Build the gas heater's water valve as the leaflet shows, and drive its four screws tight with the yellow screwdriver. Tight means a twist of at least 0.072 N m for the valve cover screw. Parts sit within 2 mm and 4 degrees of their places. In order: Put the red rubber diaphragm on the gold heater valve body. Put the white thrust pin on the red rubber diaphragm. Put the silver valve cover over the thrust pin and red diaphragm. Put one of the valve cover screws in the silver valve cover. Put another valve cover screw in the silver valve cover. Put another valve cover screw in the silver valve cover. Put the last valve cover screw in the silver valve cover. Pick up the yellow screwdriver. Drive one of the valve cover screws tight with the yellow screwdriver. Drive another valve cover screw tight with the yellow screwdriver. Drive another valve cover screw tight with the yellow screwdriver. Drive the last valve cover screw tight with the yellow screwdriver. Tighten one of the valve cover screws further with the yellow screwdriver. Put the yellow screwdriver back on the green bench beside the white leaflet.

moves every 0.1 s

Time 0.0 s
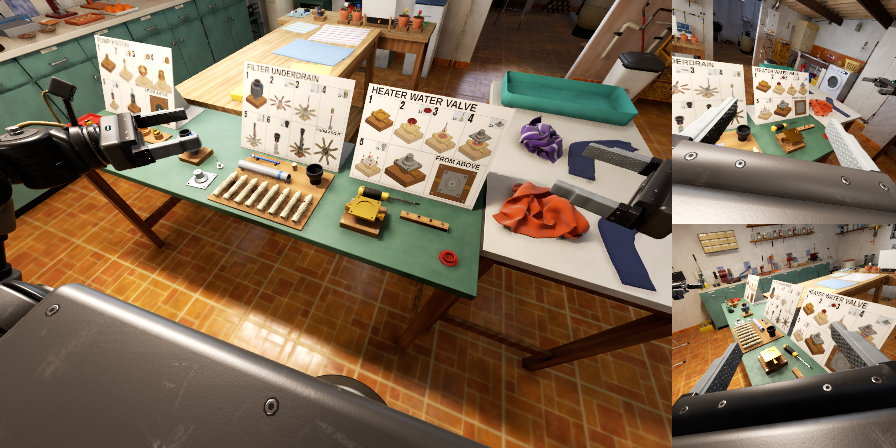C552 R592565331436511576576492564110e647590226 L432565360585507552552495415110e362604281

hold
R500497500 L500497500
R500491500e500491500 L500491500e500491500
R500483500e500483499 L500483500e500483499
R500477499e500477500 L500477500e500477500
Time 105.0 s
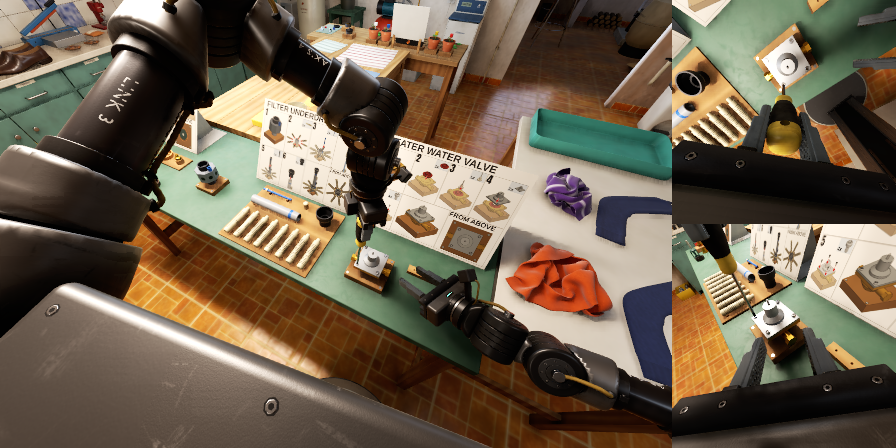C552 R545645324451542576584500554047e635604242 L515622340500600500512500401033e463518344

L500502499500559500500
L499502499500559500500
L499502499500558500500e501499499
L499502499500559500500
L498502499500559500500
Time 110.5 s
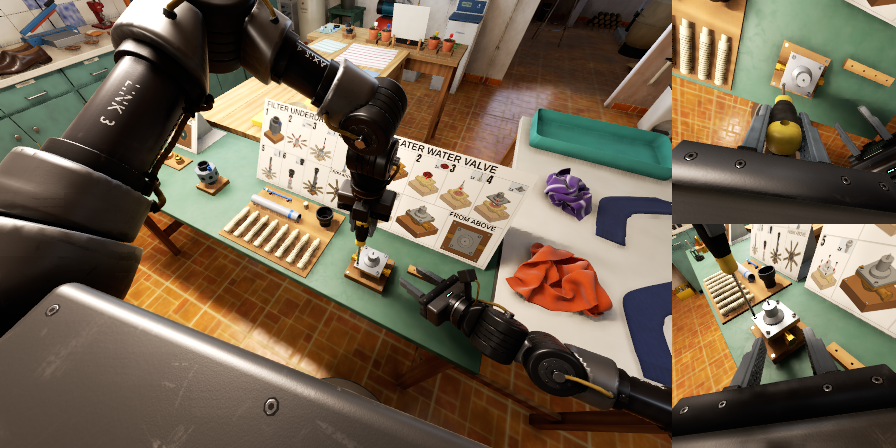C552 R545645324451542576584500554047e636604242 L514622341500600500593500463033e462520345

L500502500500557500500
L500502498501554500500e508491494
L499502498501541500500
L501502500500528501500
L500502500500521501500
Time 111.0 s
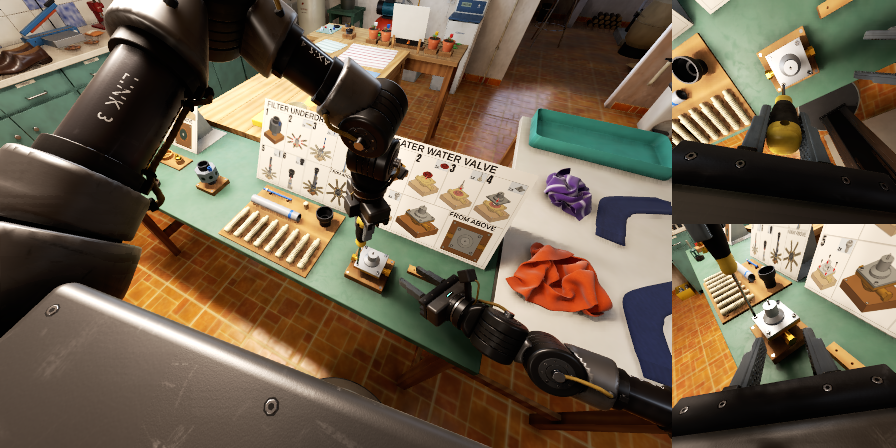C552 R545645324451542576584500554047e636604242 L515622341500600500532500405033e464516343

L499502500500519500500
L499502500500519500500
L499502500500519500500
L499502500500519500500e500505502
L501502500500519501500
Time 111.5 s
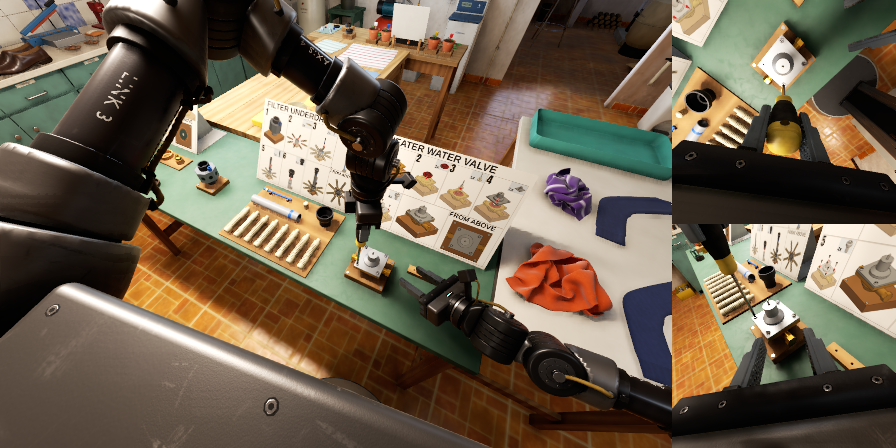C552 R545645324451542576584500554047e636604242 L515622340501600500502500400033e464515343

L500500500500495500500e501498499
Le499497499
hold
hold
hold
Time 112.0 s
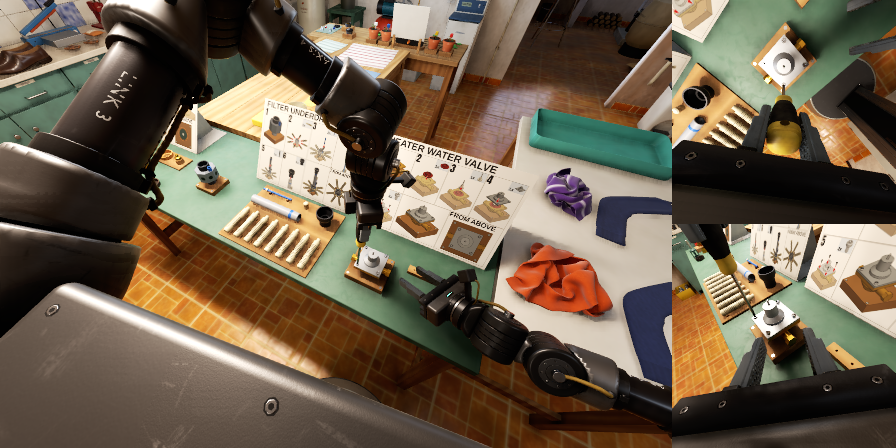C552 R545645324451542576584500554047e636604242 L515622340501600500506500400033e465515342

L500493500500502500500
L500487500
L500489501500490500500
L502496502500475501500
L503500506500459501500
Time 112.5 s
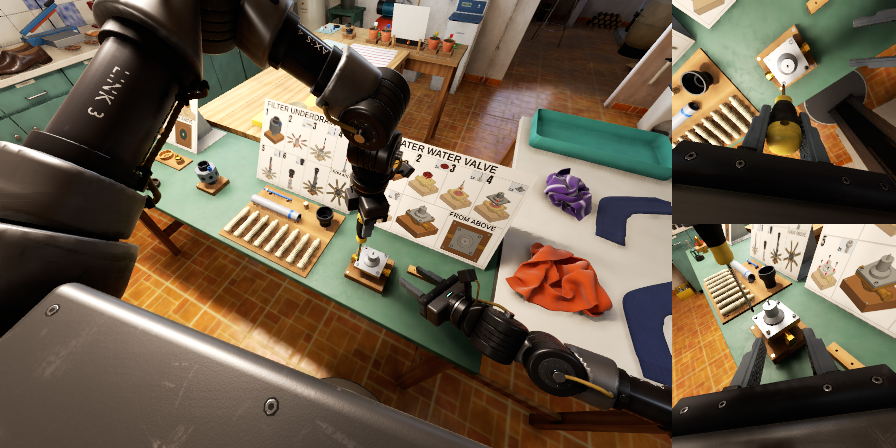C552 R545645324451542576584500554047e636604242 L515619341500600500529500404033e464513342

L504500511500448500500e500509504
L505500515500443500500e500510504
L506500516500441500500e501513505
L507501517500441500500e501514505
L507501517500440500500
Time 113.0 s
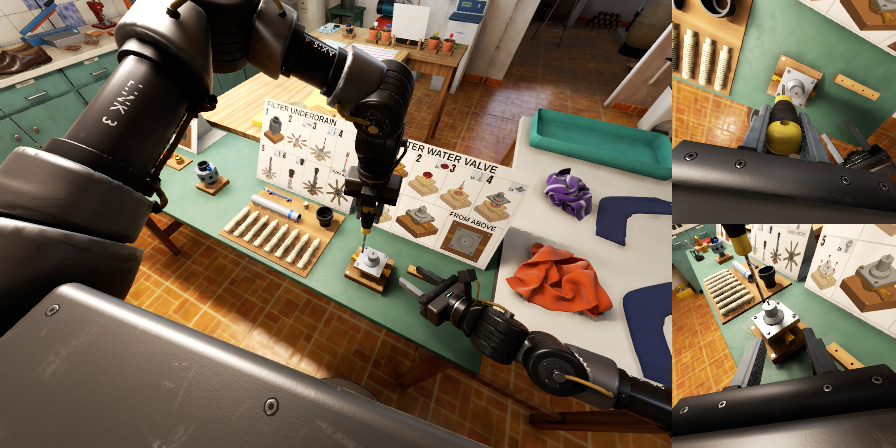C552 R545645324451542576584500554047e636604242 L519619349500600500598500480033e464519344

L506501516500440500500
L505502513501441500500
L503502508501441500500
L502501505500443500500e501511503
L501500502500452500500
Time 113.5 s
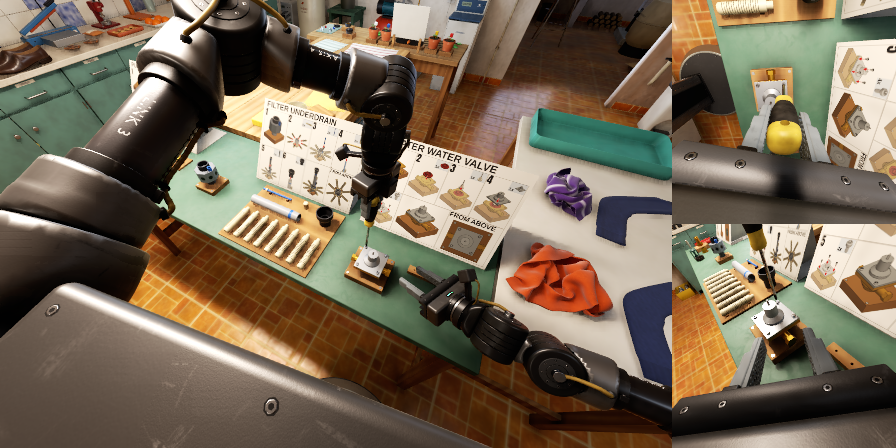C552 R545645324451542576584500554047e636604242 L520620354500600500571500570033e464527347

L500501499500467500500
L499501499500482500500
hold
hold
hold
L501500499
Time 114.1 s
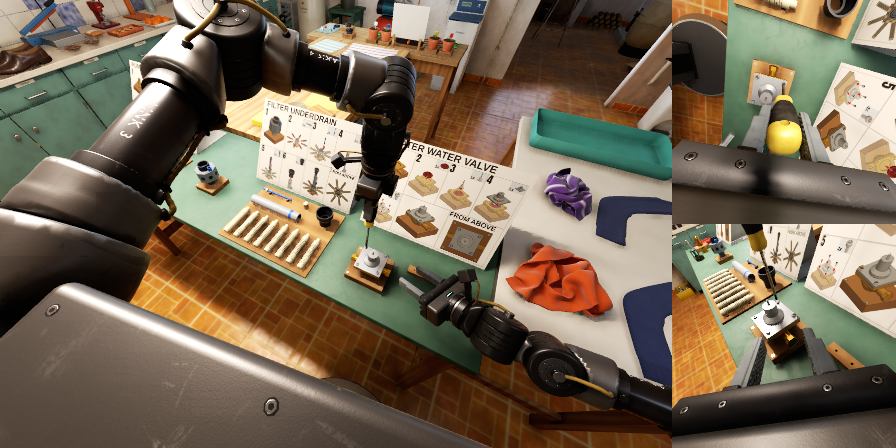C552 R545645324451542576584500554047e636604242 L520620354500600500545500589033e463530348

L501502499
L500504500
L500504500500504500500
L500503500500523500500
L501503501500544500500
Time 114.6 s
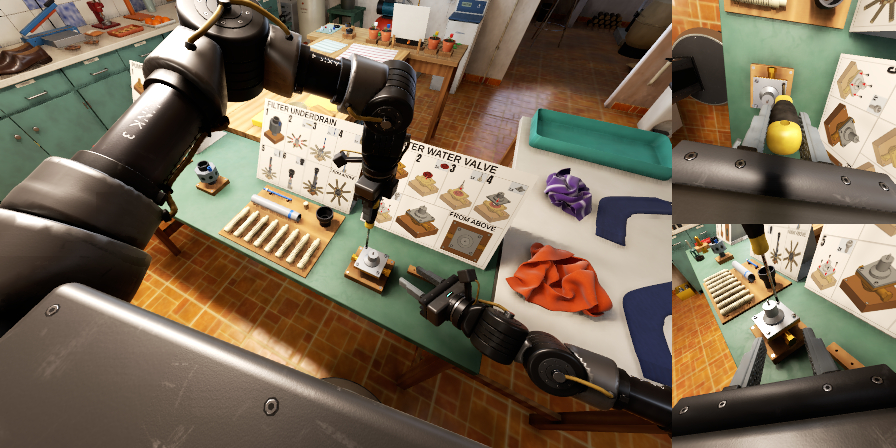C552 R545645324451542576584500554047e636604242 L521621354500600500564500577033e464530348

L501502501500555500500e507488495
L501502501500558500500
L502502501500558500500
L502502501500558500500
L502502500500558500500
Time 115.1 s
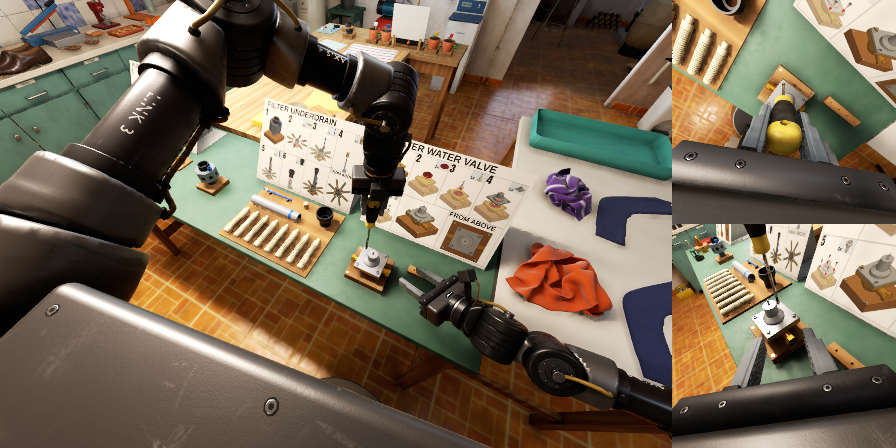C552 R545645324451542576584500554047e636604242 L522621355500600500598500482033e467524345

L502502500500558500500e509486492
L502502499500557500500
L502502498501557500500e505494496
L502502499500558500500
L501502498500558500500e499502501
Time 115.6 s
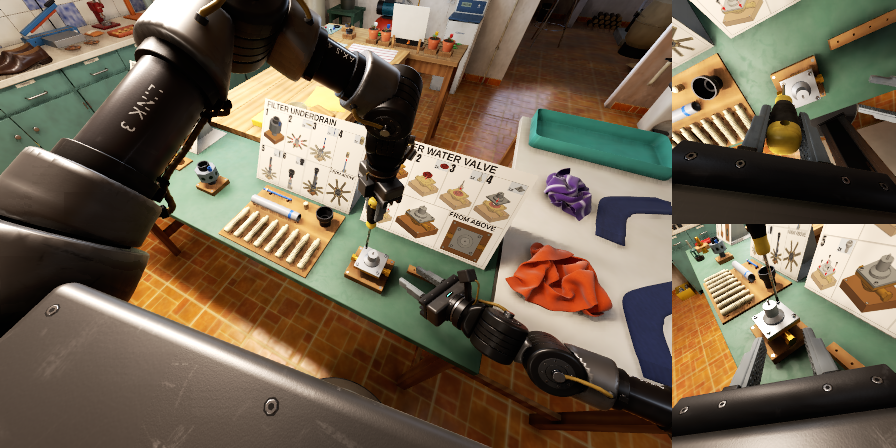C552 R545645324451542576584500554047e636604242 L523621354499600500532500405033e471518342

L499502498500557499500
L499502500499557499500e498501501
L500502499499557500500e498503502
L500502498500558500500
L500502498500558500500e498501501
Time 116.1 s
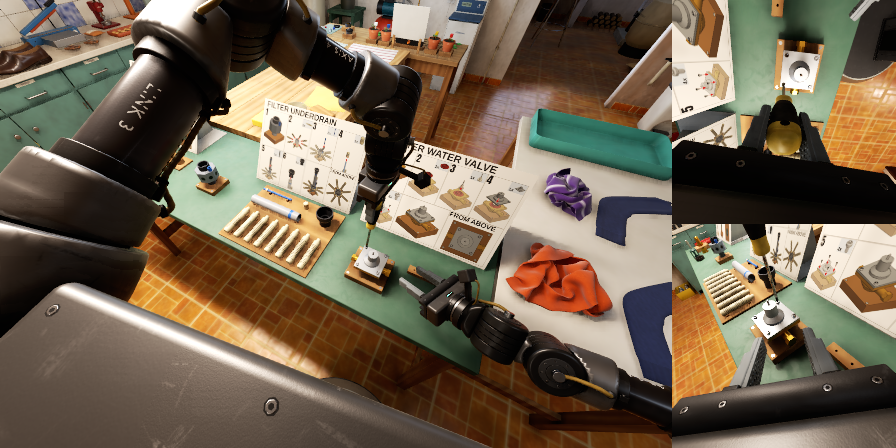C552 R545645324451542576584500554047e636604242 L522621353500600500433500426033e471518342

L499502498500554500500
L498502499500534499500
hold
L500502501499502500500
L501502501
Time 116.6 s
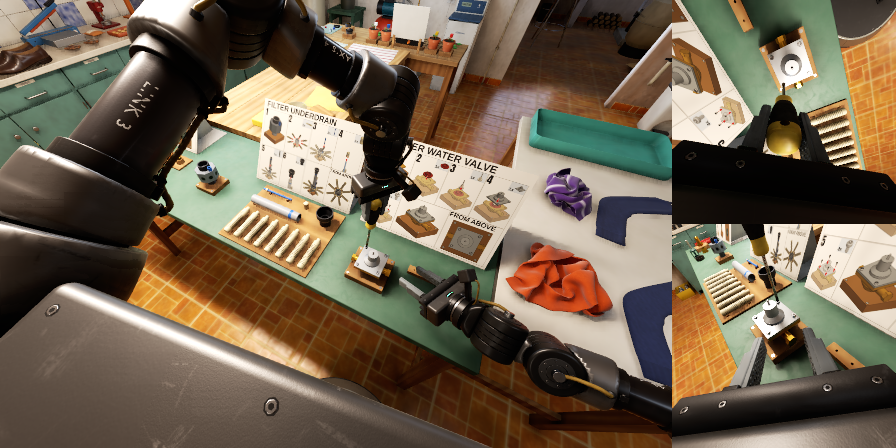C552 R545645324451542576584500554047e636604242 L522621353500600500409500458033e470517342

hold
L500501500
L501498500500496500500
L501494500500489500500
L500494500500470499500
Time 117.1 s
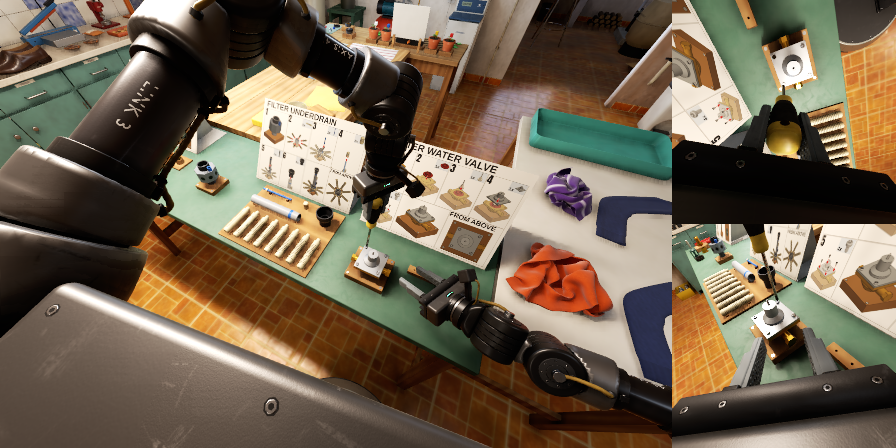C552 R545645324451542576584500554047e636604242 L522620353500600500415500447033e470517341

L500497501500451499500
L500500501500442500500
L502500502500440501500
L501500502500439500500
L500500502500439500500
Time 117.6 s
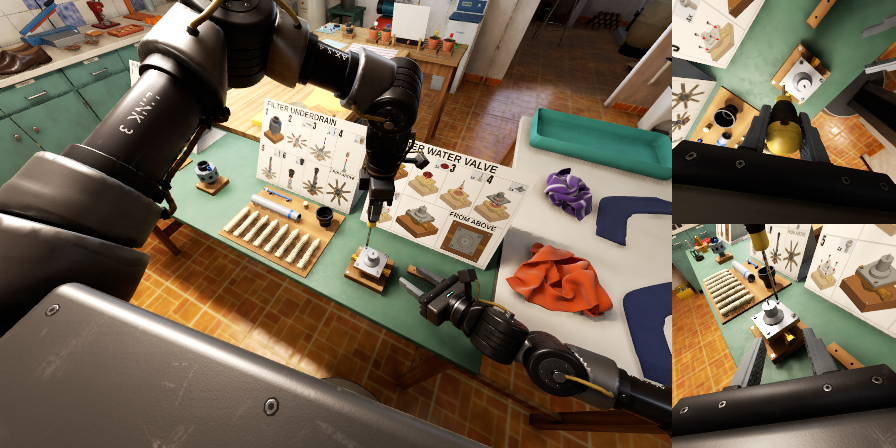C552 R545645324451542576584500554047e635604242 L522620354500600500507500400033e467524345

L499500502500439500500
L498500501500440500500
L498500501500440500500e498505502
L499500501500440501500e500500500
L499499500500439501500e500500500
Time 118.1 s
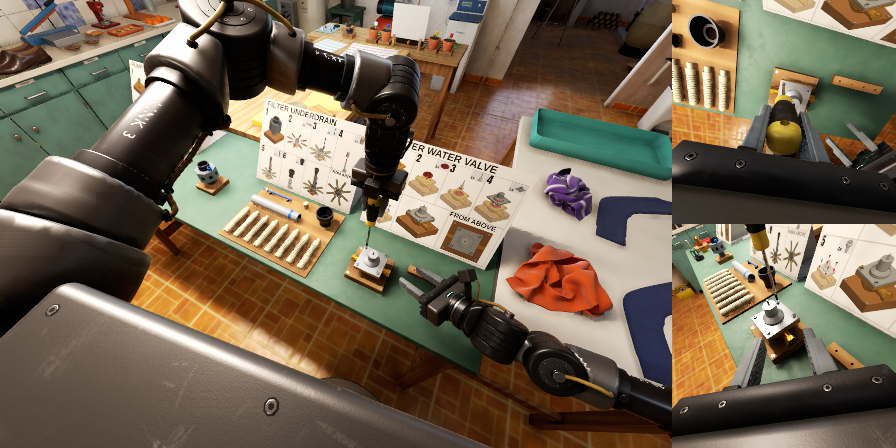C552 R545645324451542576584500554047e636604242 L522620354500600500593500463033e465529347

L498499500500439500500e498501501
L498499500500440500500e496500501
L497500499500439500500e498499500
L497500498500440500500e499499500
L498499498500439500500e500499500
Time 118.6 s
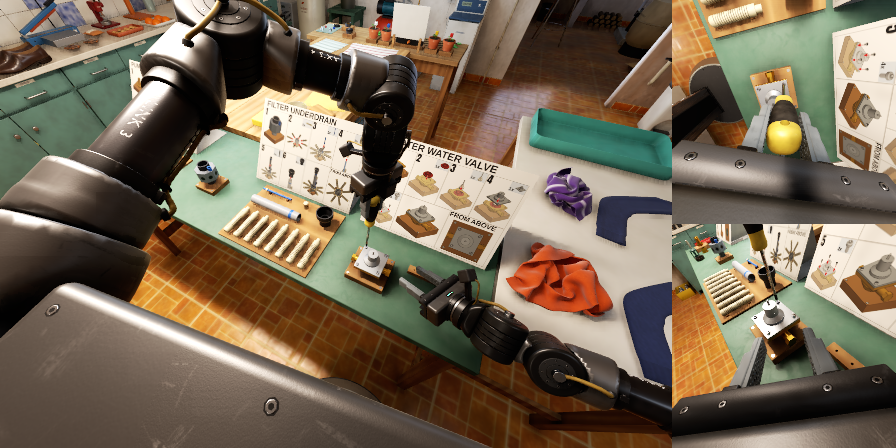C552 R545645324451542576584500554047e636604242 L521620354500600500574500567033e464529347

L499499498500439500500e500499500
L499500498500439500500e500500500
L500500498500440500500e501498499
L501500498500442500500e501501500
L501500498500453500500
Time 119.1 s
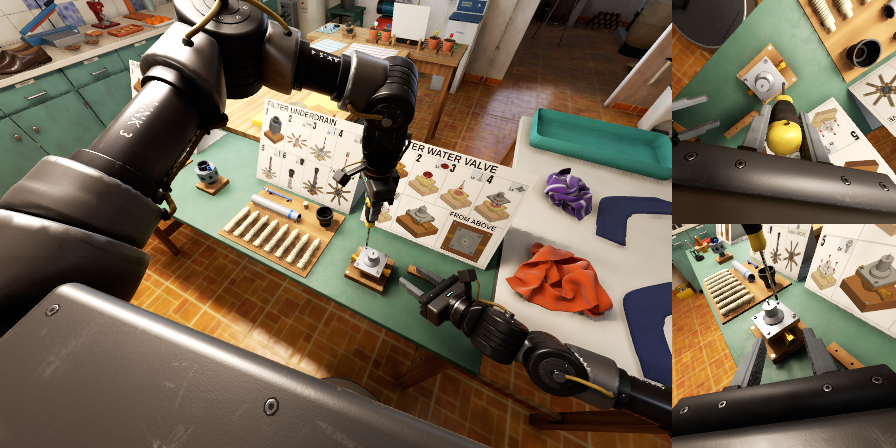C552 R545645324451542576584500554047e636604242 L521620353500600500475500597033e464529347

L500502498500468500500
L500504499
L500505500500502500500
L500504501500526500500e502494498
L500502502499547500500e502490497
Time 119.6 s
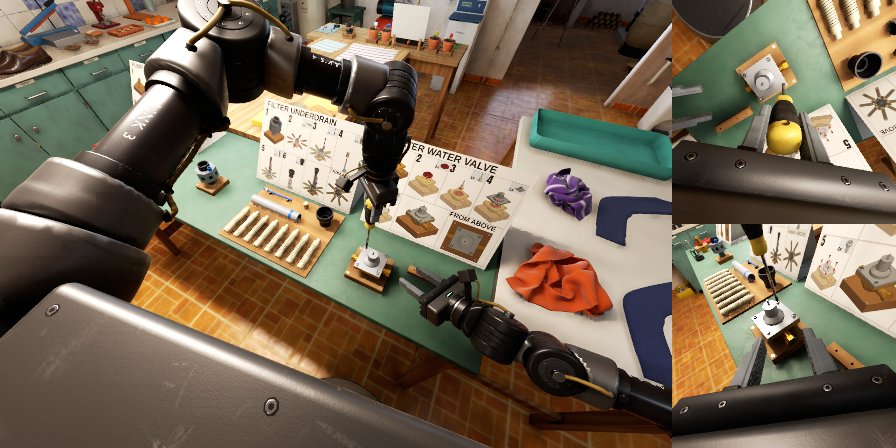C552 R545645324451542576584500554047e636604242 L521621353500600500481500598033e464530348

L500502501500557500500
L500502501500557500500
L500502501500558500500
L501502503499558500500
L501502501500558500500
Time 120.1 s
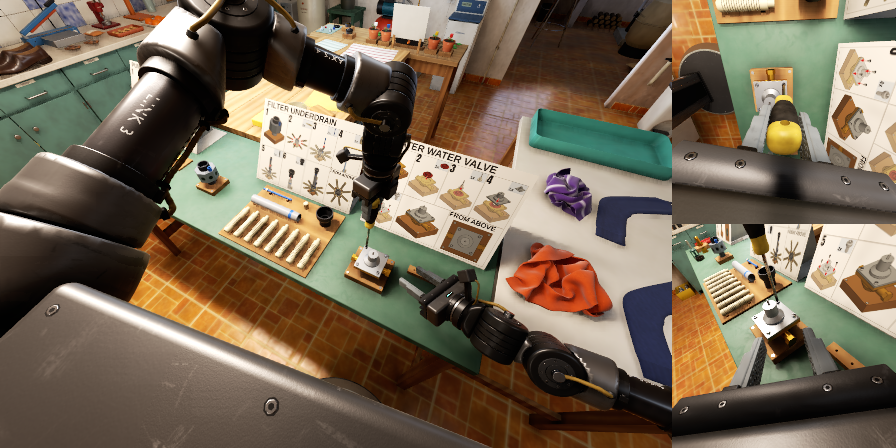C552 R545645324451542576584500554047e636604242 L521621355500600499576501564033e466525346

L502502501500558500500
L502501501500559500500e508487493
L502501500500558500500
L501501500500558499500e504493496
L501501500500558499500
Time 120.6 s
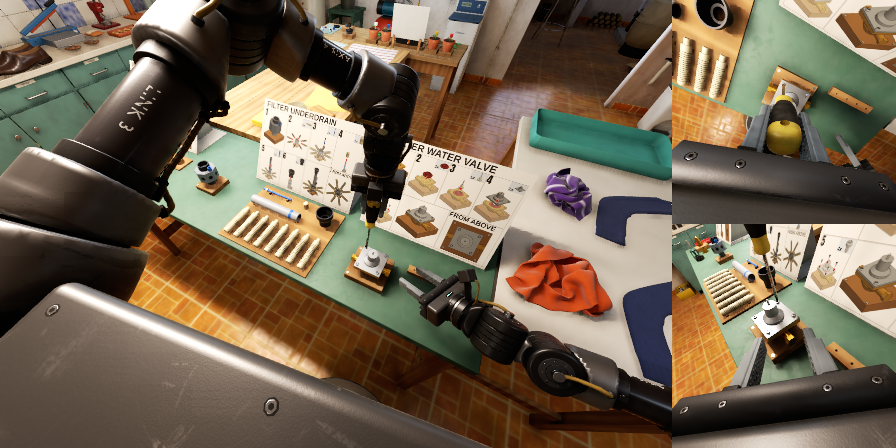C552 R545645324451542576584500554047e635604242 L522621355500600500593500463033e469519343

L502502499500557500500e501501500
L502502499500557500500
L502501498500558500500e500502501
L500501498500558499500e498503502
L499501498500558499500e499501501
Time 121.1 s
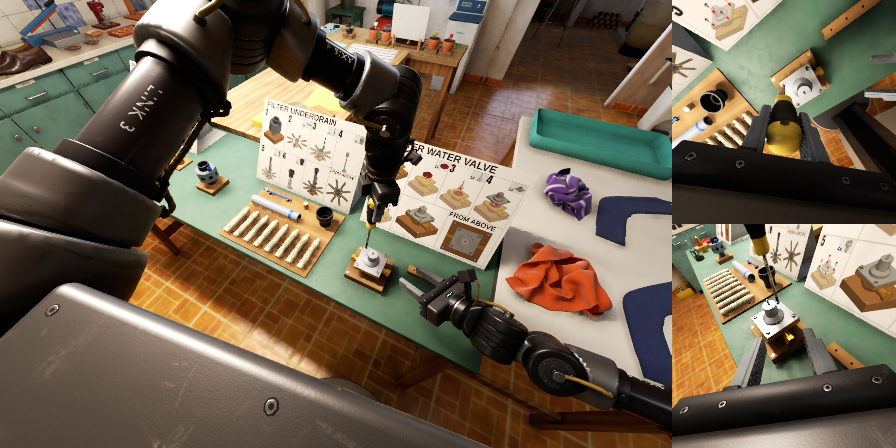C552 R545645324451542576584500554047e635604242 L522622354500600500512500401033e470519342

L501502499499558500500e499502501
L500502498500558500500
L500501498500558500500e500498499
L500501500499557500500e497503502
L499501500499554500500
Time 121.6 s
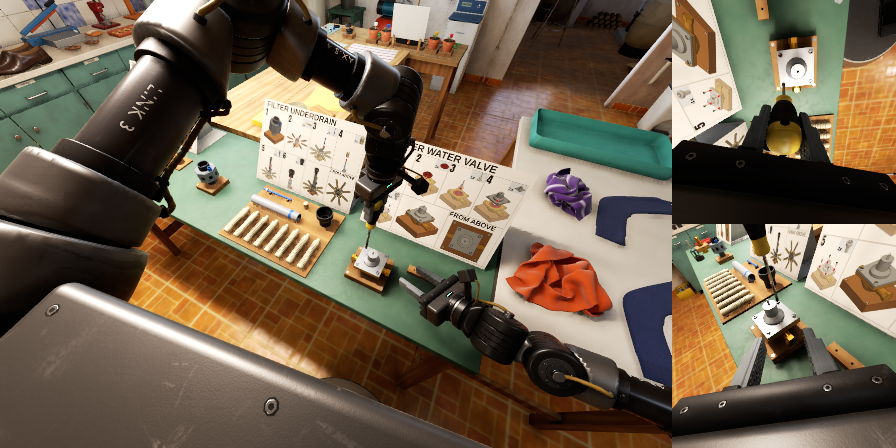C552 R545645324451542576584500554047e636604242 L522621353499600500419499441033e470519342

L498501500499535499500
hold
hold
L501501500500500500500
L501501500500499500500
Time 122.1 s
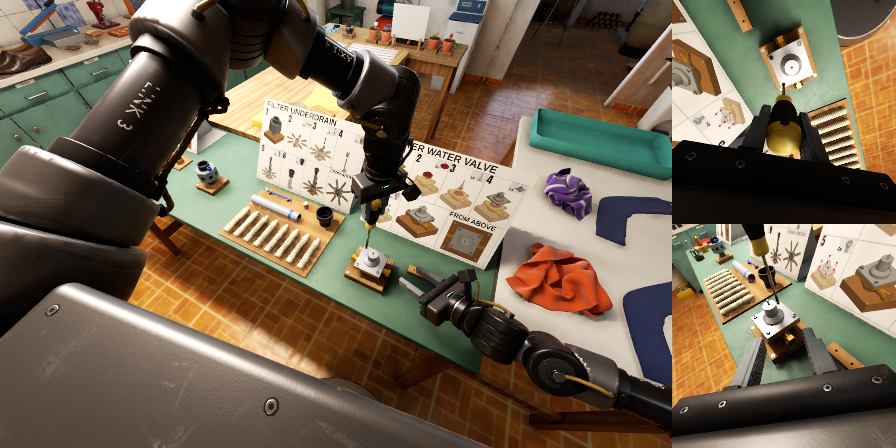C552 R545645324451542576584500554047e636604242 L522621353500600500409500459033e470517341

L501498500500496500500
L500494500500489499500
L500494500500469499500
L501497501500450500500
L501500501500441500500
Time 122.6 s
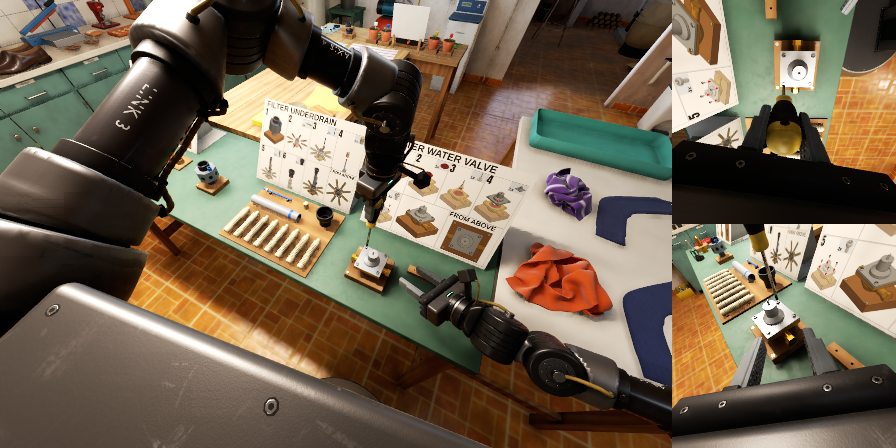C552 R545645324451542576584500554047e636604242 L523620353500600500443500418033e469519343

L501500502500440500500
L500500502500440500500
L499500502500440500500
L499499502500440500500
L499500501500440500500e499509503
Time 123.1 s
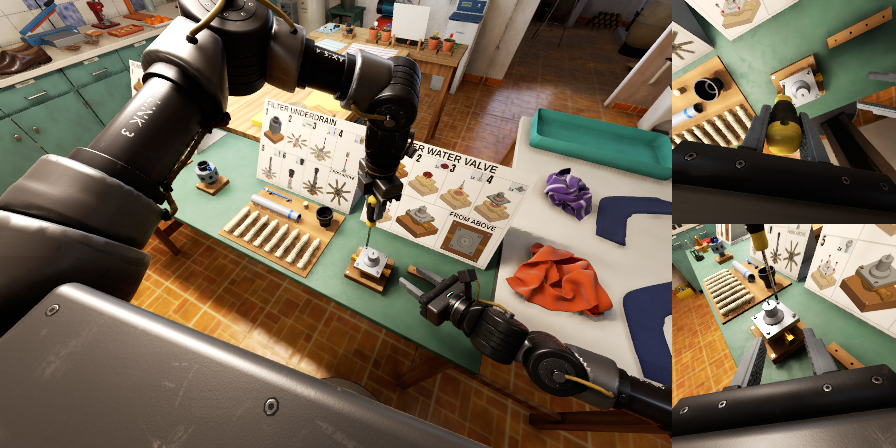C552 R545645324451542576584500554047e636604242 L522620354500600500549500413033e466527346

L498500501500440500500
L498500501500439500500e499503501
L499499501500439501500
L500499500500439501500e500500500
L498500500500439500500e497500501
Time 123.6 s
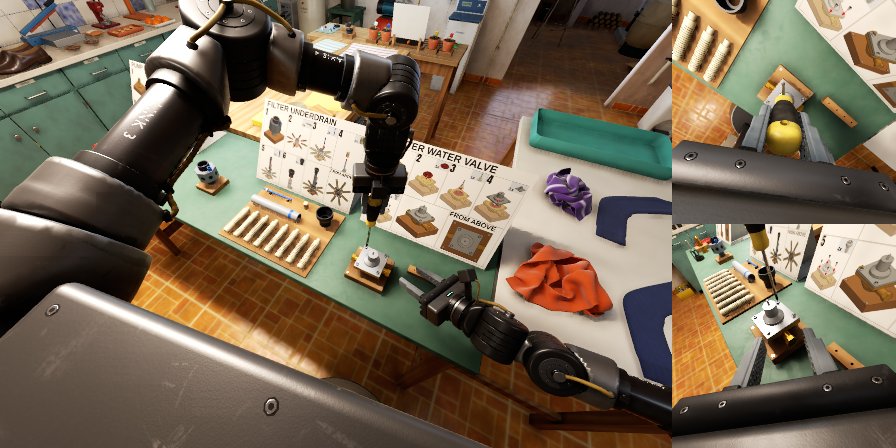C552 R545645324451542576584500554047e636604242 L522620354500600500600500495033e465530347

L497500500500440500500e497497500
L497500498500440500500e497501501
L498499498500440500500e499499500
L499500498500439500500e500496499
L500500498500439500500e501497499
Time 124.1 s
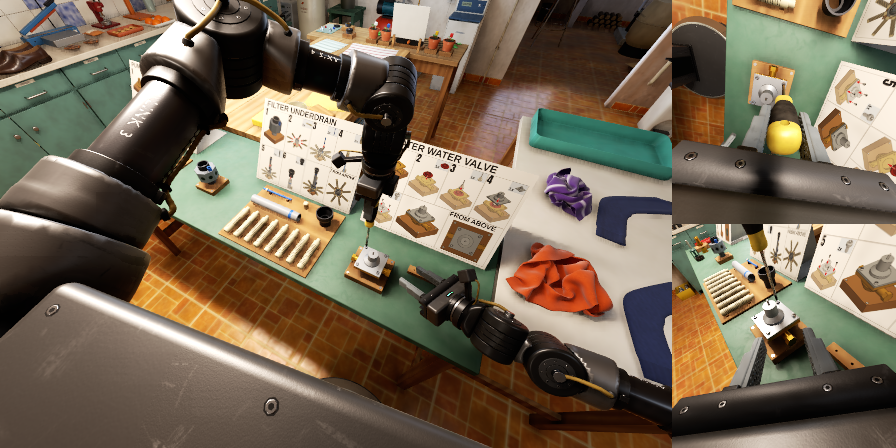C552 R545645324451542576584500554047e636604242 L521620354500600500538500593033e464529347

L500499497500440500500e500500500
L500499497500442500500e500500500
L500500498500453500500
L500502499500468500500
L500505500
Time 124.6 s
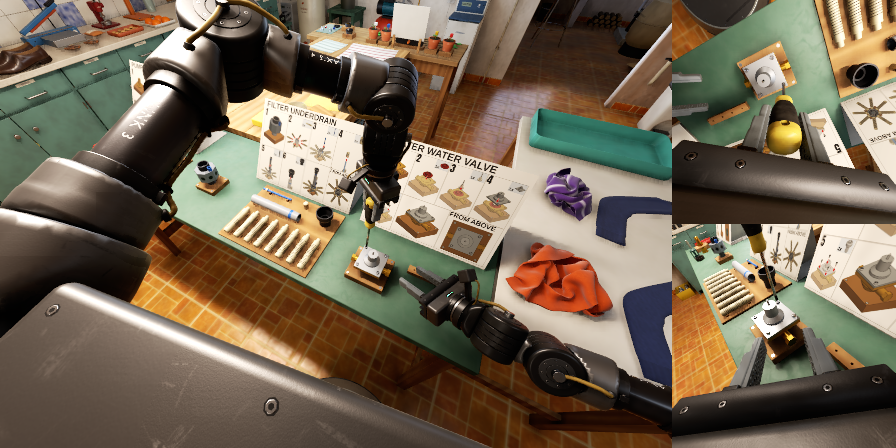C552 R545645324451542576584500554047e636604242 L521621353500600500457500590033e464530348

L500506500500502500500
L500503501500526500500e502494498
L500502501500547500500
L500502501500557500500
L500501501500558500500
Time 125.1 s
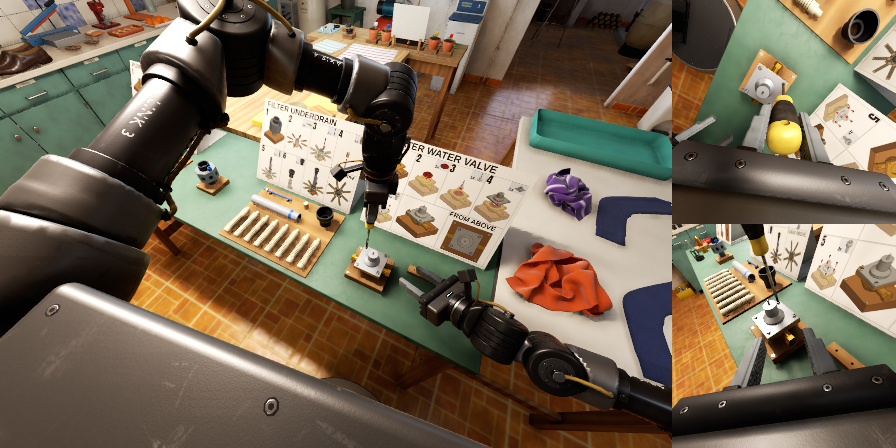C552 R545645324451542576584500554047e636604242 L521621354500600501523499597033e465528347

L500502503499559500500
L501502503499558500500
L501501501500557500500
L502501499501559500500
L502501501500558500500e508487493
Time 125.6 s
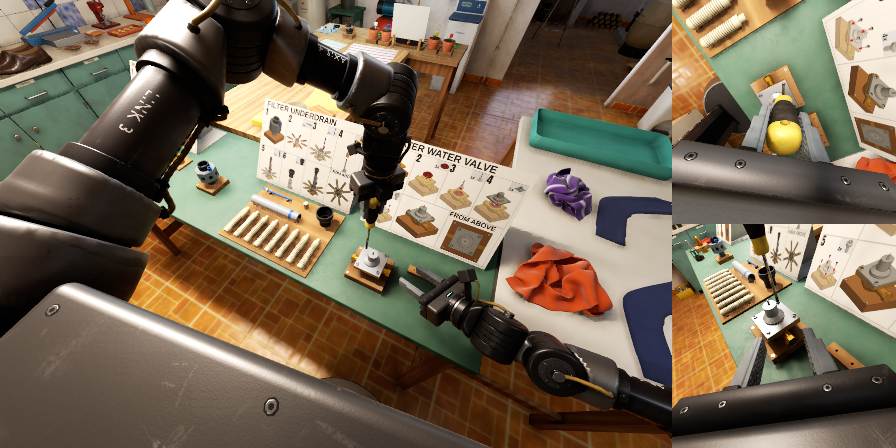C552 R545645324451542576584500554047e636604242 L521621354500600500593500537033e467523345

L502501500500558500500
L502501500500558500500e505494496
L502501500500558500500
L502501499500558500500e501501500
L500501499500557499500e498503502
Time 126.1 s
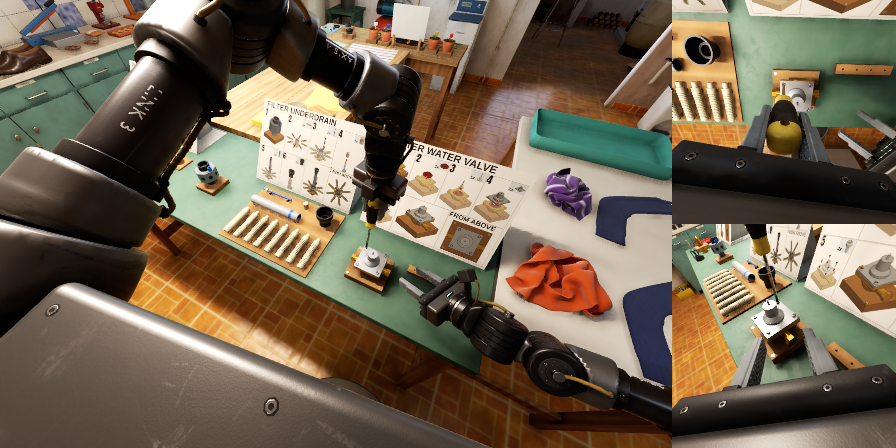C552 R545645324451542576584500554047e636604242 L522622354499600501569501427033e470519342

L500501499500557499500e499501501
L501502500499557500500e499502501
L501501498500557500500
L501501498500557500500e499502501
L500501498500557500500
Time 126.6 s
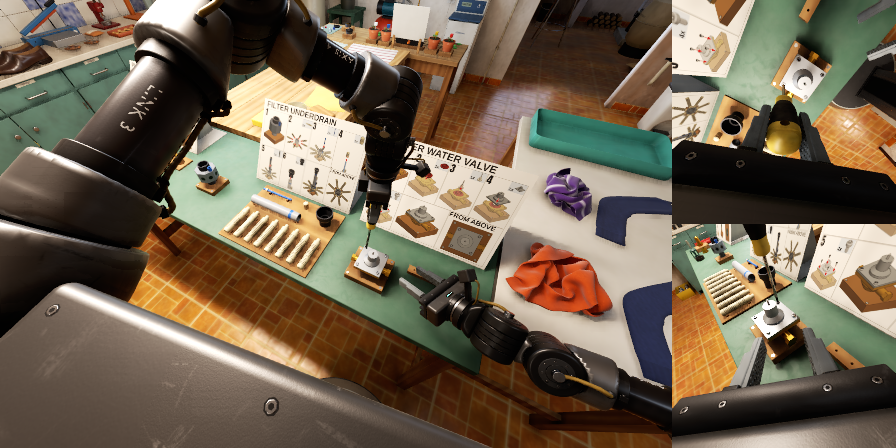C552 R545645324451542576584500554047e636604242 L523622353499600500470500405033e470519342

L500501499499558500500e499499500
L498501500499558499500e497502502
L498501500499555499500
L498501499500534499500
hold
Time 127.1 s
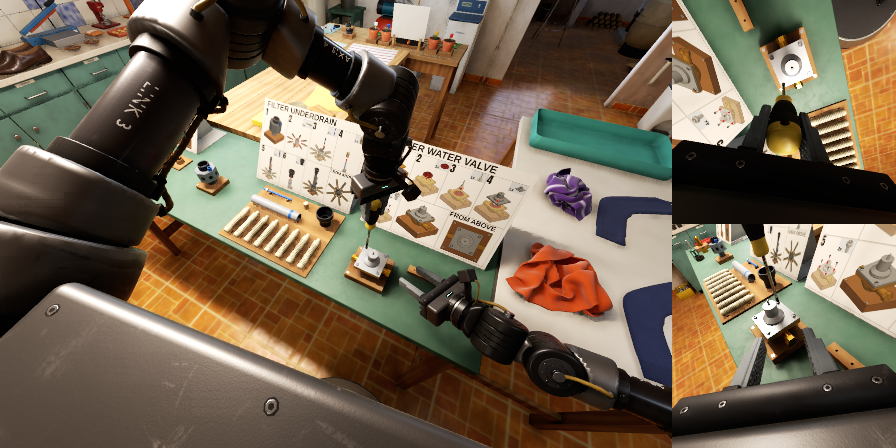C552 R545645324451542576584500554047e636604242 L522622353500600500409501459033e470517342

L500501500500502500500
hold
hold
L501497500500495500500
L501494500500488500500
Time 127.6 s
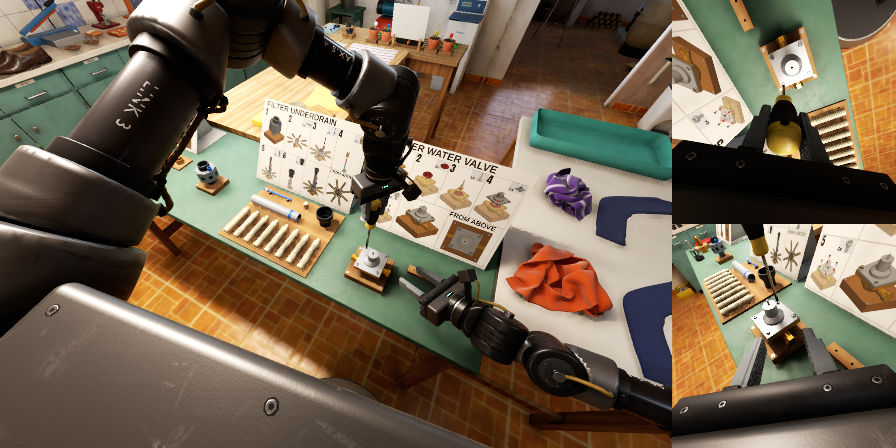C552 R545645324451542576584500554047e636604242 L522621353500600500411500455033e470517341

L501494500500469500500
L501497501500450500500
L501500501500442500500
L500500502500441500500
L500500502500440500500
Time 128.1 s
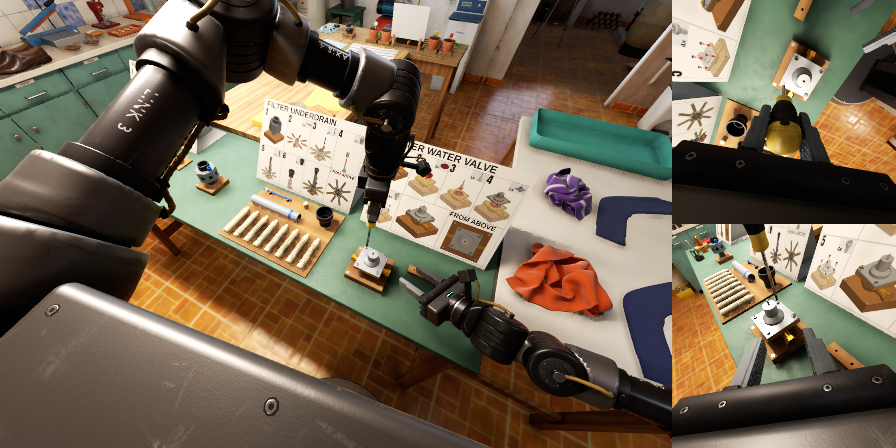C552 R545645324451542576584500554047e636604242 L522620353500600500473500404033e467522344

L500500502500440500500
L499500502500440500500e497510504
L499500501500439500500
L499499502500439500500
L498500501500440500500e499506502
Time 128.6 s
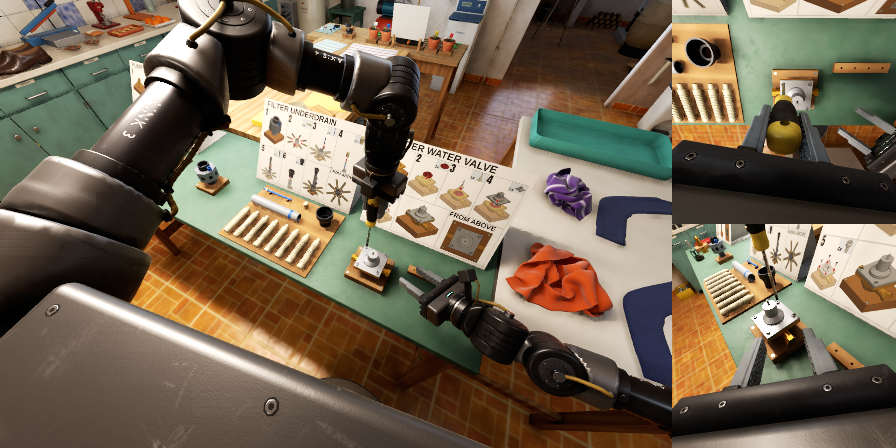C552 R545645324451542576584500554047e636604242 L522620354500600500582500443033e465529347

L498500500500439500500
L498499500500440500500e500499500
L498500499500440500500
L498499499500440500500e500496499
L498500498500440500500e500497499
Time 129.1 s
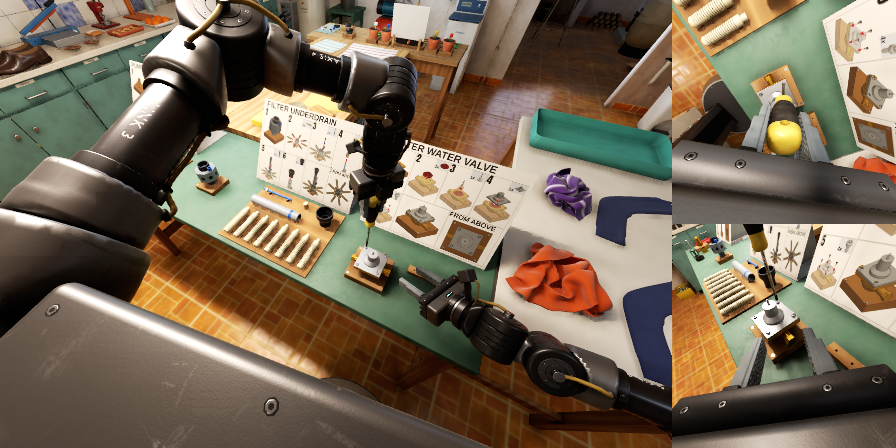C552 R545645324451542576584500554047e636604242 L521620354500600500587500549033e464530347

L499499499500439500500e501497499
L499500499499440500500e498502501
L499499499499440500500e500499500
L499500498500439500500e500500500
L500500498500442500500e501498499
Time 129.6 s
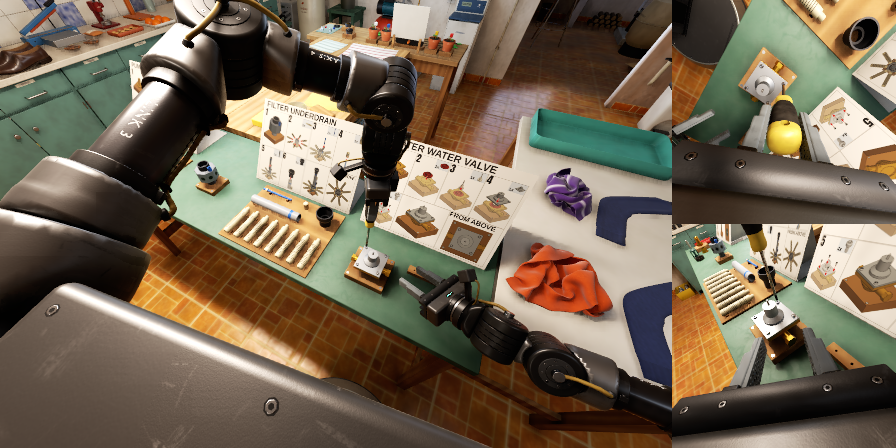C552 R545645324451542576584500554047e636604242 L521620353500600500494500600033e464529347

L500501498500453500500
L500501498500468500500
L500504499
L500506500500503500500
L500504501500526500500e503495498
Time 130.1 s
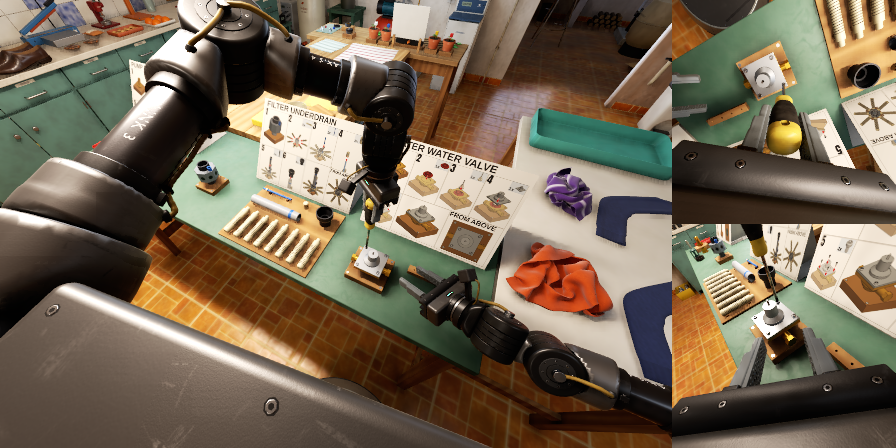C552 R545645324451542576584500554047e636604242 L521621353500600500464500593033e464531348

L499501501500546500500e503490497
L500501501500556500500
L500502502500558500500
L500502502500558500500
L501502501500557500500
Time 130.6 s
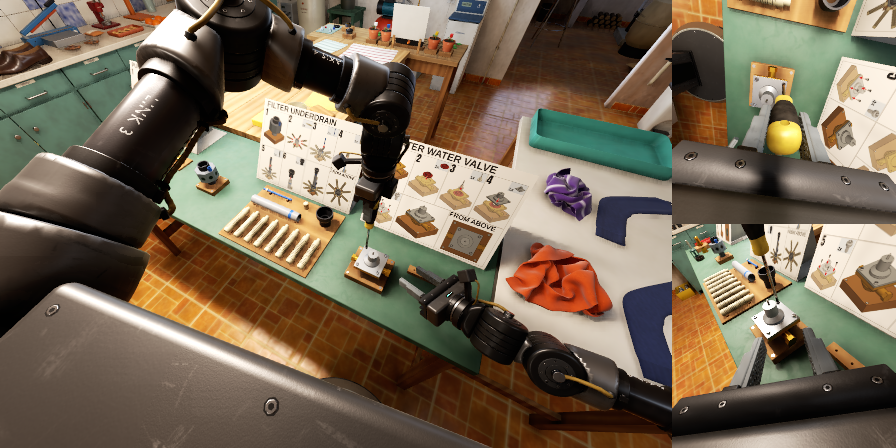C552 R545645324451542576584500554047e636604242 L521622354500600500561500579033e465526346

L501502502500558500500
L501501501500559500500e509488493
L502501501500558500500
L502501501500558500500
L502501500500557500500e506496497
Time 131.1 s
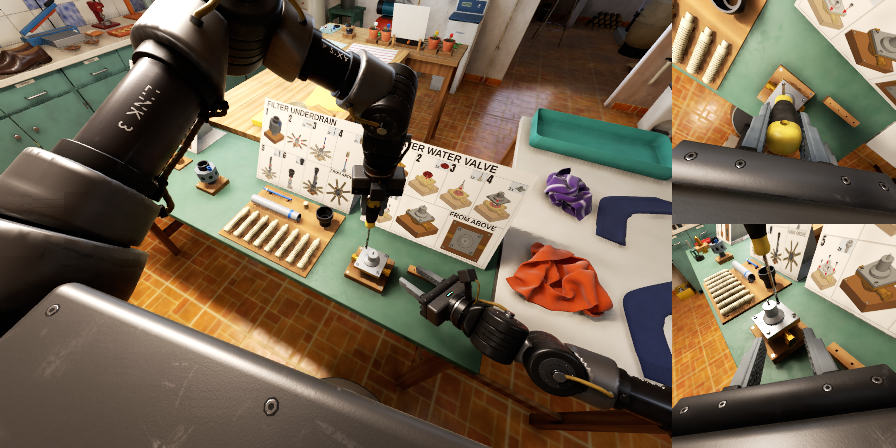C552 R545645324451542576584500554047e636604242 L522621355500600499600500494033e469520343

L502501498501557500500e503501500
L502501499500558500500
L502501500499557500500e500502500
L500501499500557499500
L500501498500558499500e498501501
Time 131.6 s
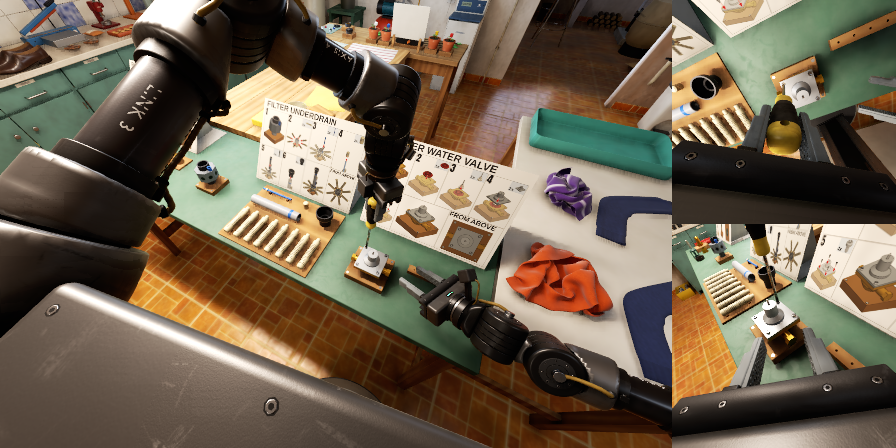C552 R545645324451542576584500554047e636604242 L522621354500600500533500406033e470519342

L501501498500558500500e500502501
L500501498500558500500e501500500
L500501499499557500500e500498499
L500501499499557500500e499501501
L500501498500558500500
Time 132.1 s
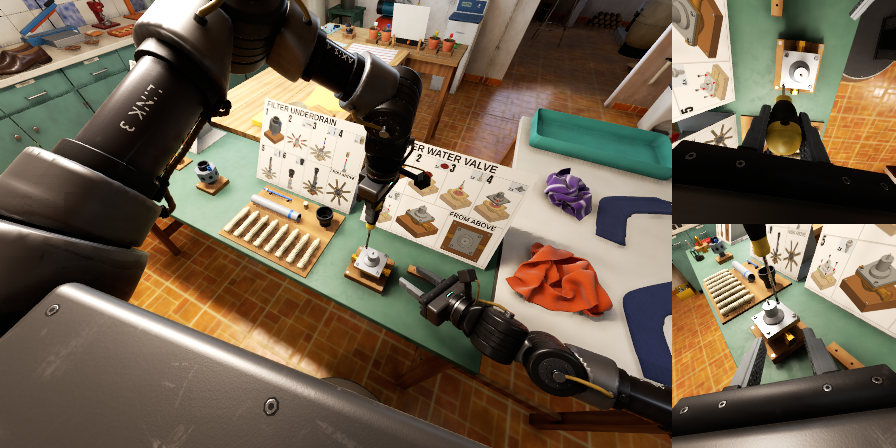C552 R545645324451542576584500554047e636604242 L522622353499600500441500419033e470519342

L498501498500554499500e496502502
L498501499500534499500
L500501501499513500500
L501501501
hold
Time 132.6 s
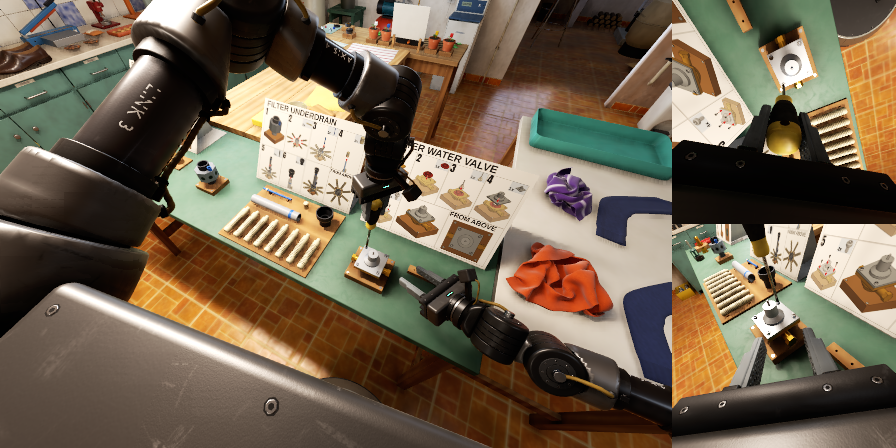C552 R545645324451542576584500554047e636604242 L522622353499600500409499459033e470519342

hold
L499497500500495499500
L500494500500488499500
L502494500500469500500
L501497501500450500500
